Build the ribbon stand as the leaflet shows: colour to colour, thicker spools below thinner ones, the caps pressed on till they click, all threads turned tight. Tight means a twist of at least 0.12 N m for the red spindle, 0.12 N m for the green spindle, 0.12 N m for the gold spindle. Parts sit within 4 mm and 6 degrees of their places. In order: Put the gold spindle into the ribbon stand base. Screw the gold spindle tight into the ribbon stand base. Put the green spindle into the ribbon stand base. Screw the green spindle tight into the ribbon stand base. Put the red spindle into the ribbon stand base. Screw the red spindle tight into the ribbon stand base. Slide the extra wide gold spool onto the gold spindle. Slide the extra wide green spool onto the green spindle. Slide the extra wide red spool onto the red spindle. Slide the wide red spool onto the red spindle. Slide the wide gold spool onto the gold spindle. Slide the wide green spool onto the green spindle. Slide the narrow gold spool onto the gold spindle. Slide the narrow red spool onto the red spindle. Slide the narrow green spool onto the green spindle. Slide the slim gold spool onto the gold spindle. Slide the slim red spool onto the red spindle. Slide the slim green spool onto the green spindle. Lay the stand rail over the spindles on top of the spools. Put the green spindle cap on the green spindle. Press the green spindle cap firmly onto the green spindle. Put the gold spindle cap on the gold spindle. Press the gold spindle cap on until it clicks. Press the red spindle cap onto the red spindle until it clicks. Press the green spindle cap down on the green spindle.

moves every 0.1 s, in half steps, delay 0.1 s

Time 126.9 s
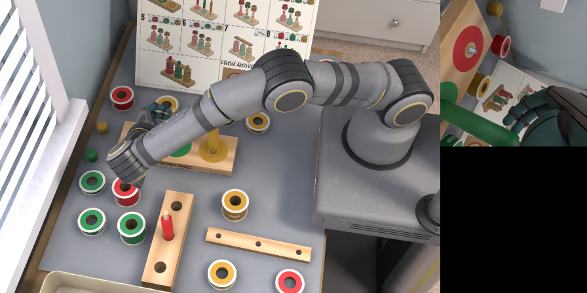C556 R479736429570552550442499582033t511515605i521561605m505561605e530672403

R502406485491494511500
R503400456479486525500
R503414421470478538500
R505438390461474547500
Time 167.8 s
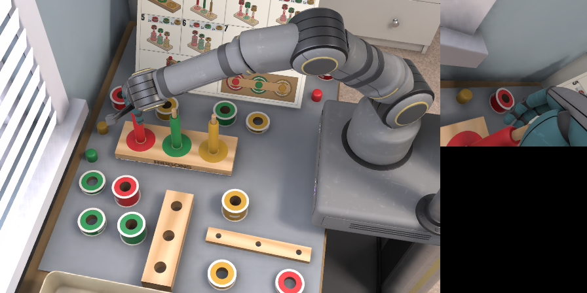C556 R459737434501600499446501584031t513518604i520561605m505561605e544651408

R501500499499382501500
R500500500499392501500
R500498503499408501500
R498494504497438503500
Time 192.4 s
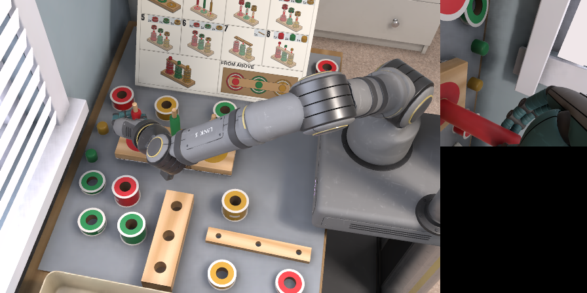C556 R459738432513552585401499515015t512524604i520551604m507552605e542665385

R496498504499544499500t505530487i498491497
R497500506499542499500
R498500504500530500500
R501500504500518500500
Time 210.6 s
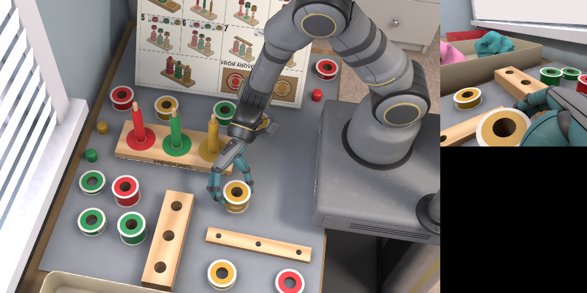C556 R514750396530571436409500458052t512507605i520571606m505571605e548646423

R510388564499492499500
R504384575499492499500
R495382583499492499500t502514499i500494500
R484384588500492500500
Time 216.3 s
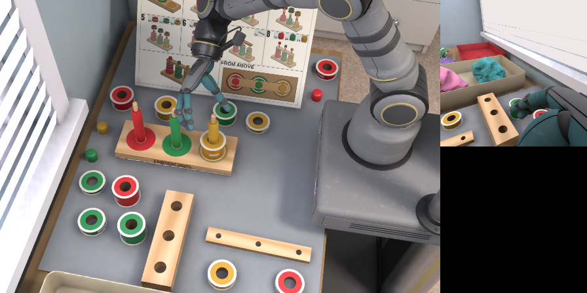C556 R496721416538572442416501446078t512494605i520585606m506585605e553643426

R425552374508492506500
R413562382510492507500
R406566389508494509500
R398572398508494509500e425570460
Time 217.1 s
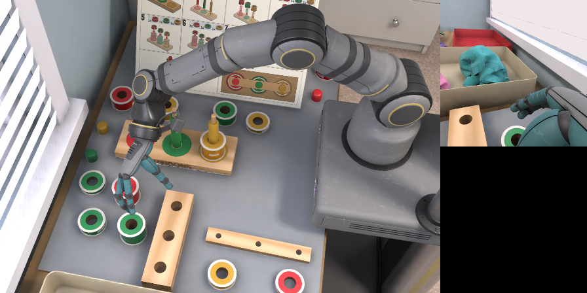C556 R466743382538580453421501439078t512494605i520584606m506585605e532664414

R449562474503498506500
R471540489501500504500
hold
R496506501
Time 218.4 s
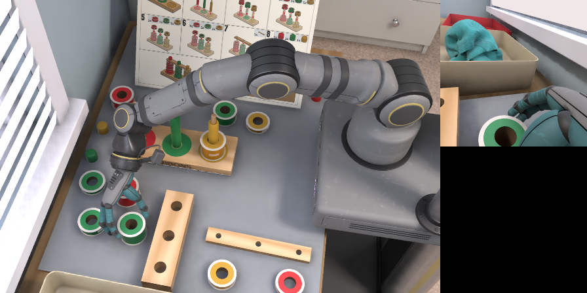C556 R459759378536582455422500437055t513505605i520573605m506572605e526679414

R501514501t499504500i500501500
Rt499511500i499500500m499497499
Rt499516499i499498500m499494499
hold
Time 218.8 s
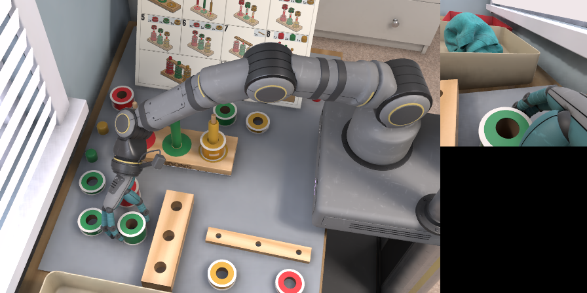C556 R459761378536582455422500438054t514505604i520571605m506571605e525680414

Rt499515499i499493500m500491499
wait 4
R500498503
R500484503
R500466506500502500500
R499440514500508500500
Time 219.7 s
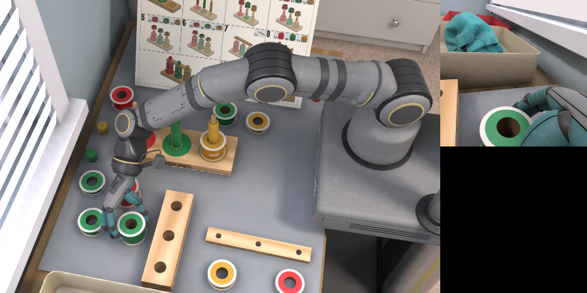C556 R459760378536582455422500438051t513507605i520571606m505571605e526679414

R499424528500514500500e524438500
R498410548500520500500e531428504
R500402565500522500500
R505398582500526500500
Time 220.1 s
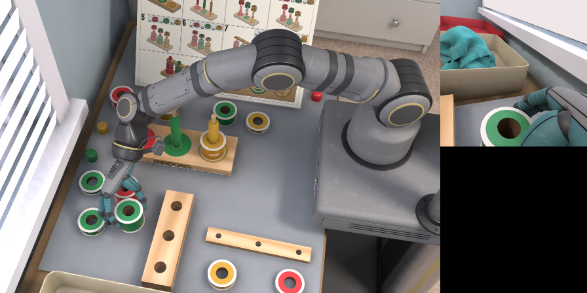C556 R458748383532582453417500444051t512507604i520571606m505571605e530667415

R512396595500528500500
R520396604499530499500
R528398610499530499500
R538404612499528499500
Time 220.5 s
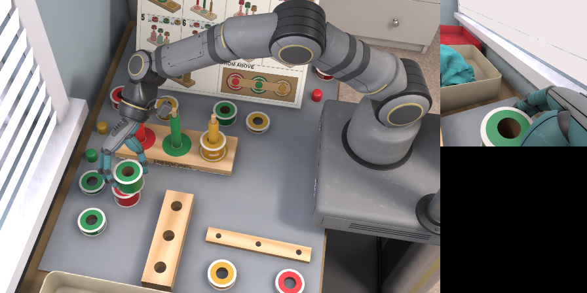C556 R460731399523582448409500459051t512507604i520571606m505571605e539654419

R548410614500526500500
R561418610500518500500
R571430609
R575460599
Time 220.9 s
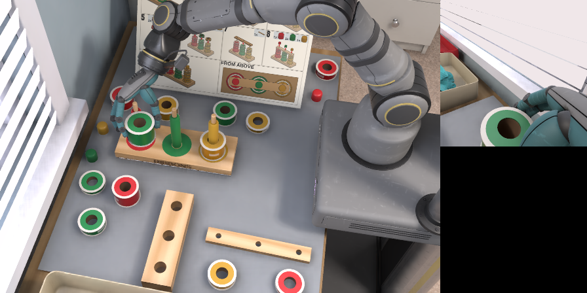C556 R468716417516582445404499472051t512507604i520571606m505571605e550645424

R576492585
R557522559e508496512
R535538533
R515532513
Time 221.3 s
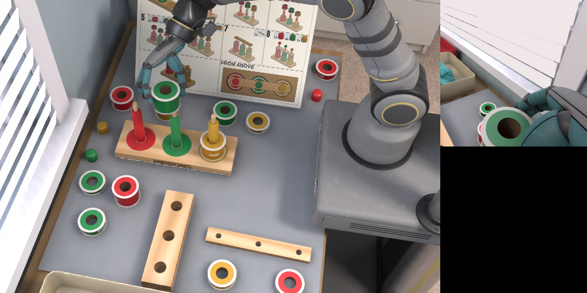C556 R479715430515582445404499473051t512507604i520571606m505571605e553643427

R505520506
hold
hold
hold
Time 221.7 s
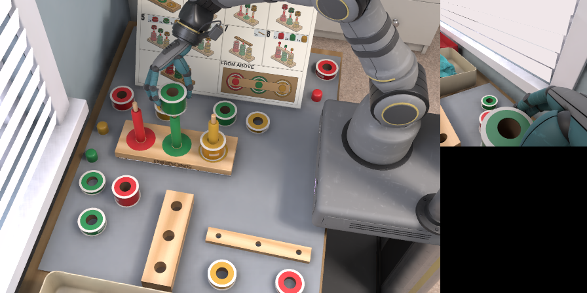C556 R480718431516582445404500472051t512507604i520571606m505571605e552644427

R499510499504500499500
R500524497
R500538497504500499500
R500546497
R500550500
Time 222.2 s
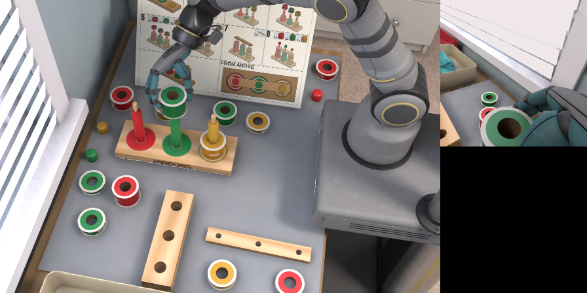C556 R480723431516583447404501472051t512507604i520571606m505571605e551645427

R500554500
R500564500
R500576500
R500584500
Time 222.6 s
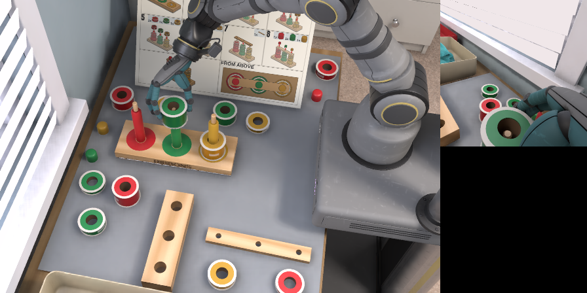C556 R480732431516583447404501472051t512507604i520571606m505571605e546648428

R501588501
R500588503
R500584500
R501566501
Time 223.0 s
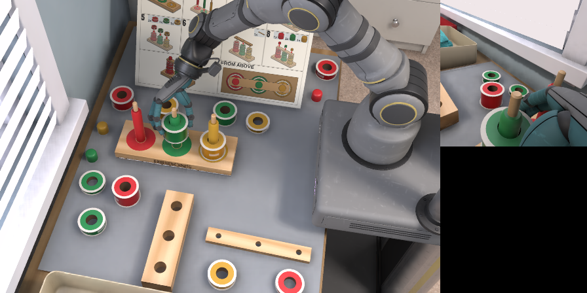C556 R480747431517583447404501472051t512507604i520571606m505571605e540655431

R500544500
R500522500
hold
hold
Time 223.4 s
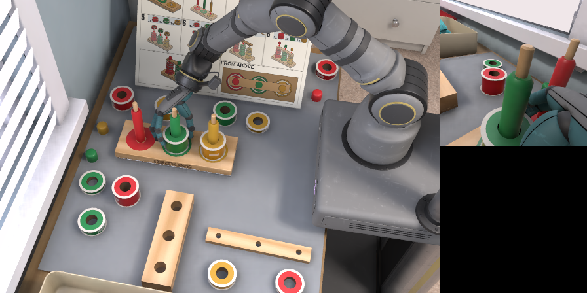C556 R480754431516583447404501472051t512507604i520571606m505571605e537659433

hold
Rt500507500i500497500m500496499
Rt500499500i500499500m500499500
Ri500501500m500501500
Rt500499500i500502500m500502500
Rt500499500i500503500m500503500
R501496501t500498500i500503500m500503500
R499480501t500492500i500508500m500508500
R499460501t500489500i500511500m500510500
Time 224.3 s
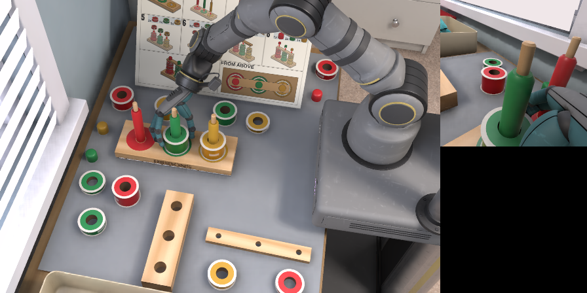C556 R480754431516583447404501472061t512503605i520575606m505576605e538658432

R500430500m500509500e528464480
R500402500e539452475
R500374500
R500356500503500500500
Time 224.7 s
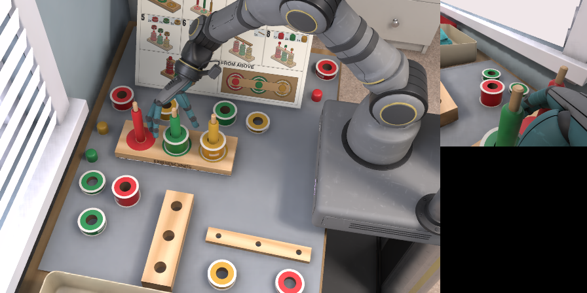C556 R480742431516583447404501473079t512493604i520585606m505584605e541653430

R497352494513502502500
R488362481525504507500
R468406456542508510500
R448456428556512514500
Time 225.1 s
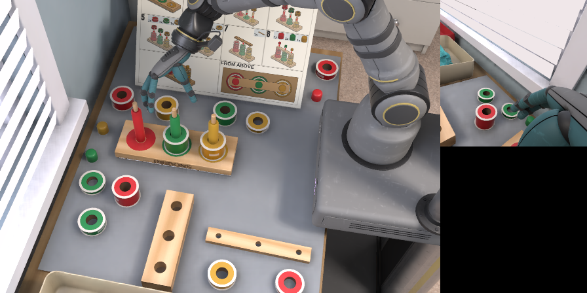C556 R478718428513590457403502475079t512493604i520585606m505585605e557640423

R433506412567514514500
R427538406570514514500
R430560409572514516500
R433574412572514516500
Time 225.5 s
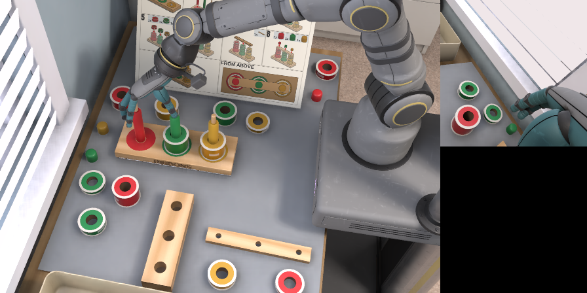C556 R468720417505599488402503482079t512493604i520585606m505585605e560639416

R438586415572512513500e459576328
R442594423573512512500e463620295
R452600433575512510500
R461602446572512510500
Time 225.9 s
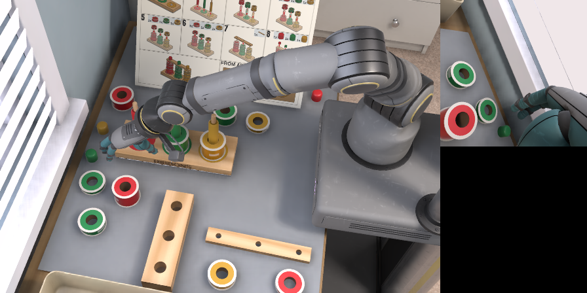C556 R458737404500595533400503492079t512493604i520585606m505585605e553655384

R475592461562510508500
R485578478549508506500
R495552491531504504500
hold
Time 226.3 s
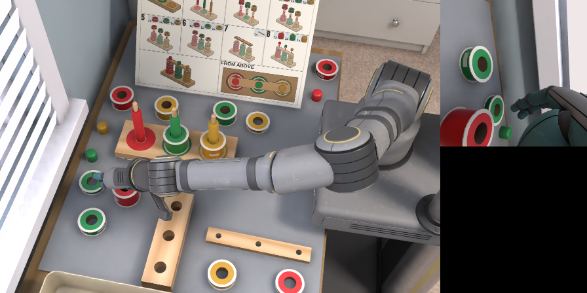C556 R454750399499581559400500498079t512493604i520585606m505585605e553681366

R500510503507500502500
R500502503503500500500
hold
hold
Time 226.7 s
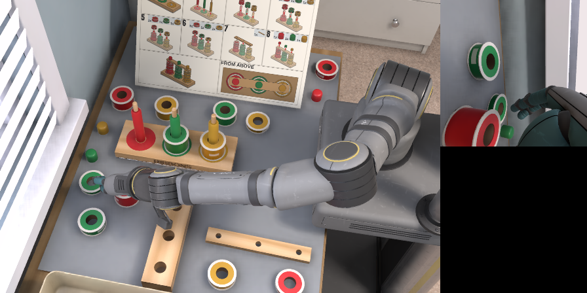C556 R454751399499579562400500498079t512493604i520585606m505585605e554684365

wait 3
R500500503
hold
hold
R500522503t500505500i500495500m500495500
R498542504t500511500i500489500m500489500
R498554504t500511500i500489500m500488500
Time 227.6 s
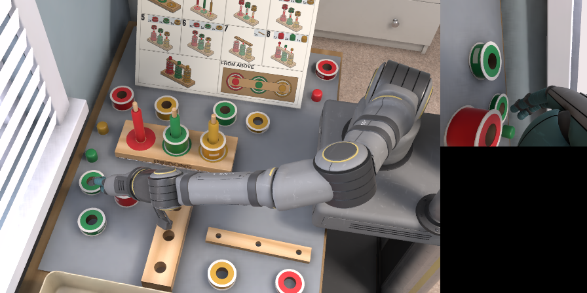C556 R454754399499579562400500498069t513498605i520579606m505580605e553685365

R498550504t500510500i500490500m500488500
R500538503t500510500i500490500m500488500
R501524501t500501500i500501500m500500499
R501514501t501505500i500501500m500500499
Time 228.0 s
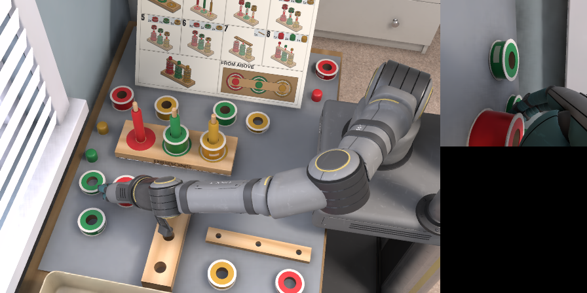C556 R454760399498579562400500498053t511505605i520571606m505570606e552690365

Rt502511500i500498500m500498499
Rt502514499i499494499m500494499
Ri499494500
Rt502514499i500493500m500492500
hold
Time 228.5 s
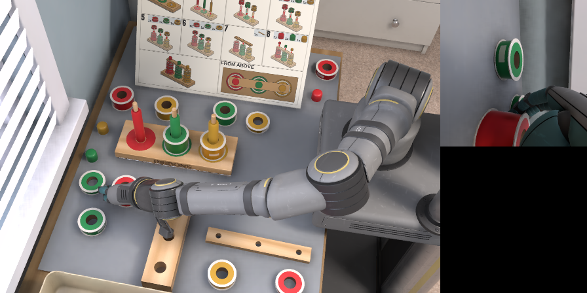C556 R454761399499579562400500498052t512507605i520572606m505571605e552690365

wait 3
R501498501
R500480503499502499500
R500458503499506499500
R498424504500512500500
R500398508500520500500
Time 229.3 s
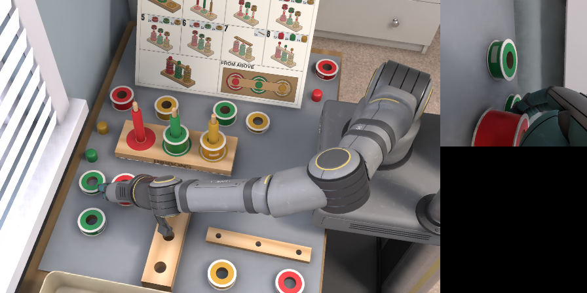C556 R454756400501579561400500501052t513507605i520572606m505571606e552687365

R499370514500526500500
R500354527500532500500
R504348545500534500500e495452521
R507354564500536500500
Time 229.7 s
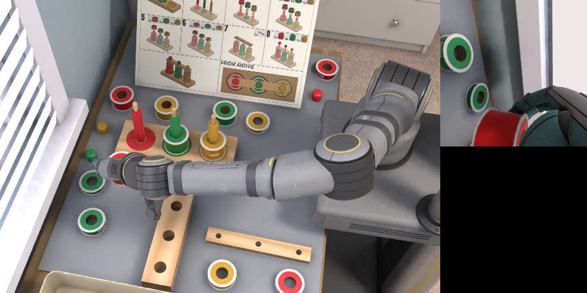C556 R454734403510579560401500517052t513507605i520572606m505571606e552678367

R512372590500536500500
R515396614500536500500
R519436630501534499500
R519472630501532499500
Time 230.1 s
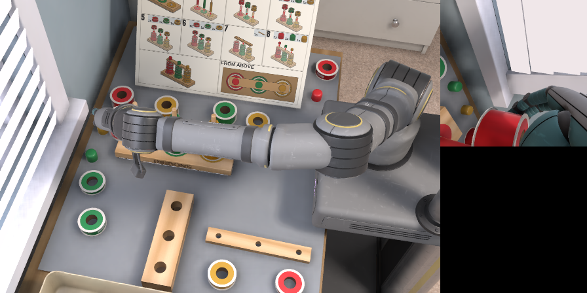C556 R457715420522579557407500536052t513507605i520572606m505571606e549672373

R516508603501526499500
R510528570500518500500
R504530537500510500500
hold
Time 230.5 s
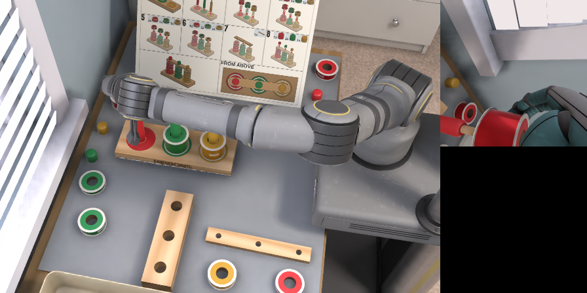C556 R459718433529579554412500547052t513507605i520572606m505571606e545673377

hold
hold
hold
R501510501504500499500
R501524501507500496500
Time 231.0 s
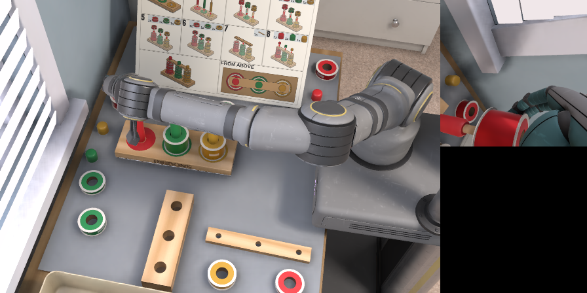C556 R459719434530579554412500548052t513507605i520572606m505571606e544673377

R501538501
R501544501
R500548503
R500552503e495532491
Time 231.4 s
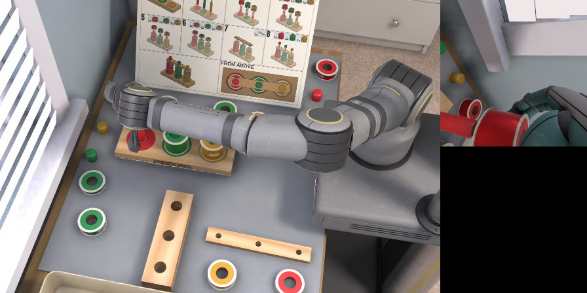C556 R459725434531577556412500548052t513507605i520572606m505571606e543677376

R500564503e492538491
R501576501
R500584500
R501588501t499514499
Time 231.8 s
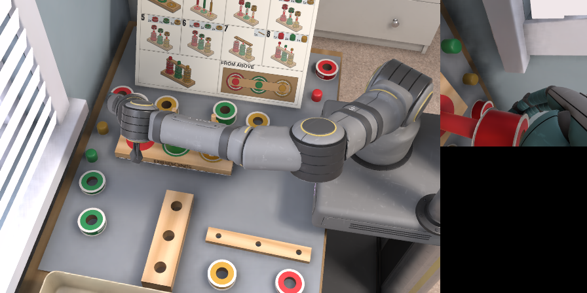C556 R459736434531577556412500548052t513507605i520572606m505571606e542684374

R500590503
R500586503
R500568503
R501544501
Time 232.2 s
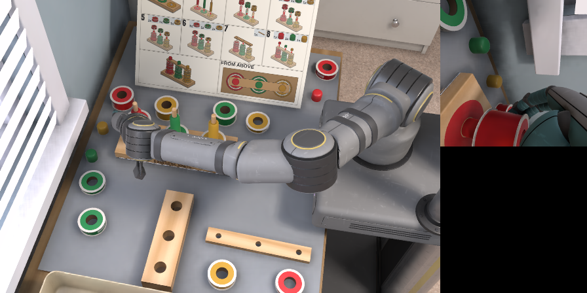C556 R459750434531577556412500548052t512507605i520572606m505571606e540691374

R501522501
hold
hold
hold
